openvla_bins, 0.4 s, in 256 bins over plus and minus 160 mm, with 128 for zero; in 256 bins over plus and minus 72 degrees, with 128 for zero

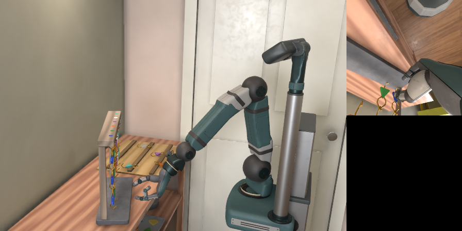R -135 285 1455, -98 18 -5, 18 98 2, 21, tips 15 22 124, 15 72 126, 7 43 74. Base. Camera 798, 3 -95 -30

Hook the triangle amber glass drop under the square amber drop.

128 127 132 125 131 129 58 128 128 128 128 129 128 128 128 128 128 128 128
